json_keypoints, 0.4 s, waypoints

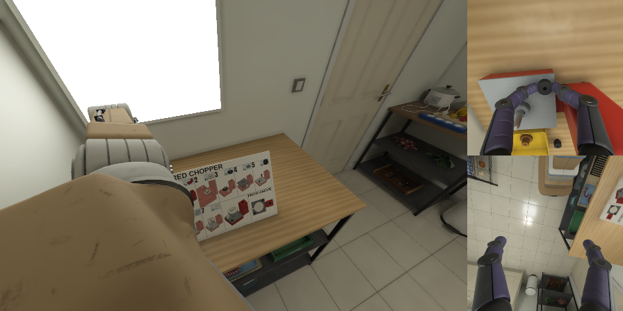R 409 -137 559, 0 0 -100, 0 100 0, 126, tips 0 -74 146, 0 74 147. L -8 743 58, 0 0 -100, 96 -28 0, 19, tips 0 18 146, 0 -18 146. Base. Head 57 40. Camera 59 76 721, 41 64 -65, 84 -54 0
{"right": {"points": [409.0, -136.4, 679.5, 408.7, -209.8, 559.7, 408.7, -63.7, 559.3], "thumb": [0.0, -74.4, 146.1], "index": [0.0, 73.6, 146.7]}, "left": {"points": [-7.9, 743.1, 178.1, 10.9, 737.5, 58.1, -26.8, 748.4, 58.1], "thumb": [0.0, 17.7, 145.7], "index": [0.0, -18.1, 146.2]}, "base": [0.0, 0.0, 0.000], "head": [1.001, 0.701]}

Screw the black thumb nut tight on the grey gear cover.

{"right": {"points": [409.3, -136.6, 679.4, 408.9, -209.9, 559.6, 408.9, -63.8, 559.3]}, "left": {"points": [-7.7, 743.1, 178.5, 12.9, 740.9, 58.4, -28.6, 744.6, 58.5], "thumb": [0.0, 20.0, 145.9], "index": [0.0, -20.4, 146.3]}, "base": [-0.1, 0.0, 0.000]}
